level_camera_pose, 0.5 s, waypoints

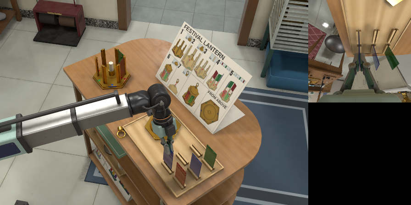R 79 1077 725, 19 95 -27, 82 -1 57, 2. Camera 2028, 2 75 66, 100 -2 0
R520769431519595473582499557002

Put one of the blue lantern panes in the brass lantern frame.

R499755475523596483558500581000
